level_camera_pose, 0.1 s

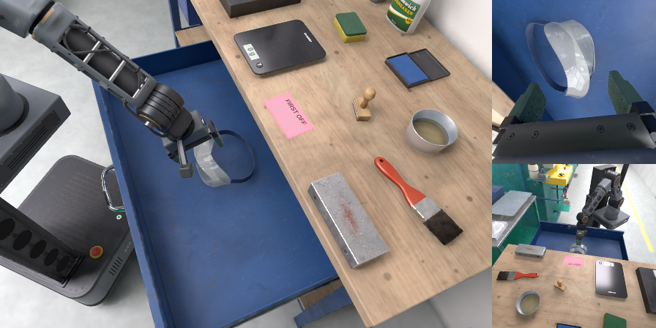R -82 681 445, 31 94 13, -89 34 -32, 94. Camera 793, 4 86 51, 100 -5 0
R480670361531594513411534468094

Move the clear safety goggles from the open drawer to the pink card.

R482671362518598507407519468094
